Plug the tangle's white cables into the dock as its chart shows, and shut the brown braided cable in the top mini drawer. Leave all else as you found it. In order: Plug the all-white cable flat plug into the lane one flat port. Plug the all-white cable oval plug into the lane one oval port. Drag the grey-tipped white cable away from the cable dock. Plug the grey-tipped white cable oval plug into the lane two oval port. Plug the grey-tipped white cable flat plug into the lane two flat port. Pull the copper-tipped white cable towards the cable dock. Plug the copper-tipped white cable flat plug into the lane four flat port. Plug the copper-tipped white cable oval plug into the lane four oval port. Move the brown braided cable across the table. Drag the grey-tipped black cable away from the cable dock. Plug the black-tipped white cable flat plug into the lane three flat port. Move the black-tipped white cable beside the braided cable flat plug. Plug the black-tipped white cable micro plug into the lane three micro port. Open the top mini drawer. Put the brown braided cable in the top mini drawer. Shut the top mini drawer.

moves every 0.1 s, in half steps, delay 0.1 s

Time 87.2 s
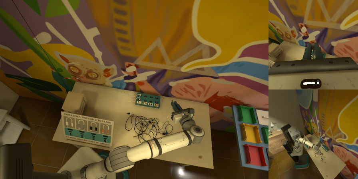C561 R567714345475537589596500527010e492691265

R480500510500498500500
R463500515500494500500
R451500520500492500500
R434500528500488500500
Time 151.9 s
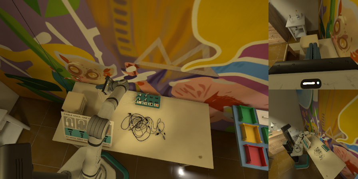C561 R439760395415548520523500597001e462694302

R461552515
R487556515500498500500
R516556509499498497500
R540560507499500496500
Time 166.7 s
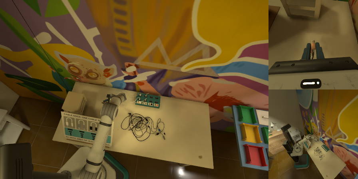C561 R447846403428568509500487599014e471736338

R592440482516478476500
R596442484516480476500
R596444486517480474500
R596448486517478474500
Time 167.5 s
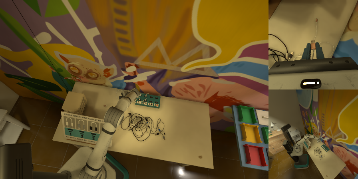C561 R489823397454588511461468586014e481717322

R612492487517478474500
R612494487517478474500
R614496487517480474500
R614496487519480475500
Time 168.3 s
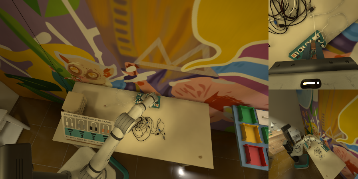C561 R538820392483595527425470559014e496719314

R606514525517480474500
R602524536519480475500
R594532548519478475500
R585534556519480475500
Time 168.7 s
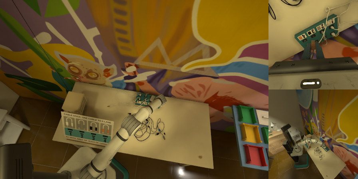C561 R561824397495593537412478543014e505729314

R563542563519480475500
R540550568519480475500
R514556566516482476500
R495560559515486480500
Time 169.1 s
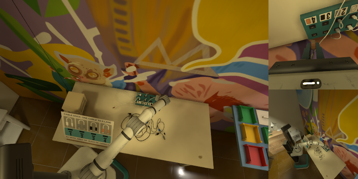C561 R576832409505587549404491526014e512747319

R489554547511490487500
R489544532507492492500
R492530516
R496518507
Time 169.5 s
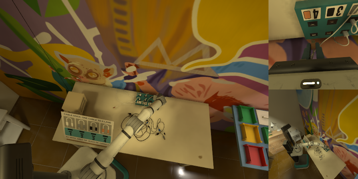C561 R575844419509582556401500517014e511758323

R497510501
hold
R498498499
hold
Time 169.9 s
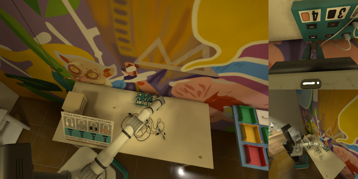C561 R574847420510582557401500517014e511760324

R500500500
R501508498496500499500
R499512496495500496500
R499512497495500496500
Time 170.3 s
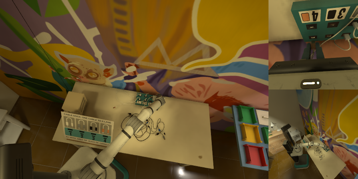C561 R574847420510582556401500517014e511760324

R498510499
R500510500
R500508500
hold
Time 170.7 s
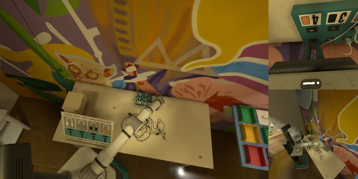C561 R574850420511583554401502516014e511762325

hold
hold
R500502500
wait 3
R500502500
R500504500
hold
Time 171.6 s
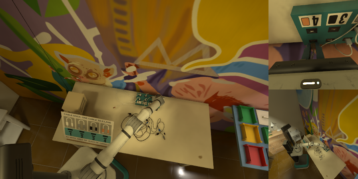C561 R574850420511583554401502517014e511762325

hold
R499504502
R498504506
hold
hold
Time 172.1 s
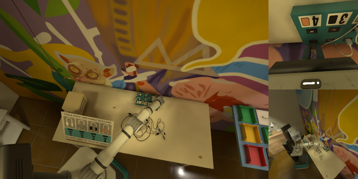C561 R574851420511583554401503517014e511763325

R496504505
hold
hold
R499506504
R499508504
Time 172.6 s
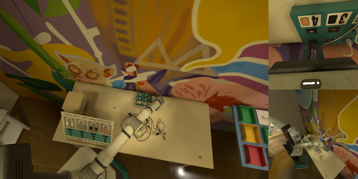C561 R574851420512583554401503517014e511763325

R501508503
R501508503
hold
hold
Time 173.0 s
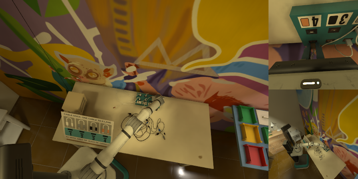C561 R574851420511583554401502516014e511764325

R501510503
R501514503
R501516503
R501520503
R501524503
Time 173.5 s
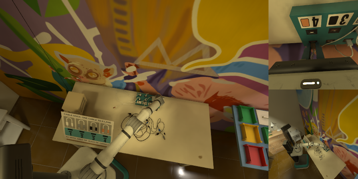C561 R574852420511583555401502516014e511764325

R499526502
hold
hold
hold
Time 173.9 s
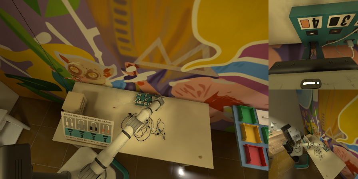C561 R574853420511583555401502517014e511765325

R499512502497500501500
R499508502
R500506500
R500504500
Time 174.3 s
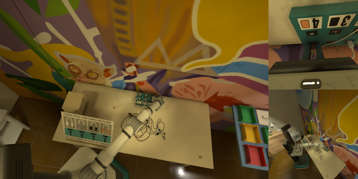C561 R574853420511583555401502517014e511765325

hold
hold
R500502500
R500500500
hold
hold
R500498500
hold
R500496500
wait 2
R500498500500500500511
hold
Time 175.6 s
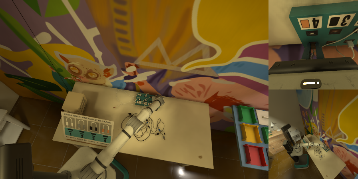C561 R574853420511583554401502517014e511765325

hold
hold
hold
hold
hold
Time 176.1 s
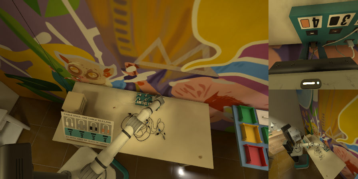C561 R574853420511583554401502517025e511765325

R497488495
R496474488
R492452478499502502500
R487438468497504503500
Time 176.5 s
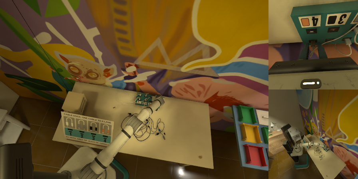C561 R574849419511583554401502517025e511761325

R477436454491508508500
R467442442485512514500
R458450435480516521500
R453454434477518524500
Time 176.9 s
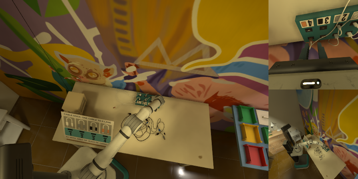C561 R568836408508588547403496524025e508743320

R451456433477520524500
R448456434477520524500
R441464442475520523500
R432476458475520523500
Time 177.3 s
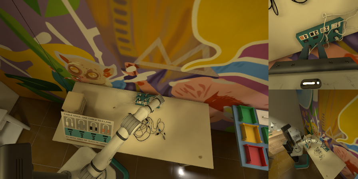C561 R558826394498595532409485540025e504728315

R419490477475520523500
R410500491477520524497
R405508500477520524500
R404508504477520524500
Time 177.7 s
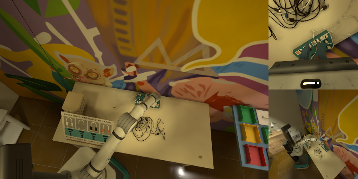C561 R540825389485598516420479556022e498723316

R404508504477518524500
R404506504477518524500
R404506504477520524500
R406506504477520524500
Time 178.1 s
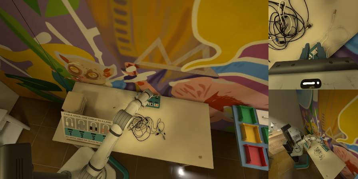C561 R519826390470595503433477571022e492724321

R406506504477520524500
R408508505479520525500
R413520507479520525500
R421534509477520524500
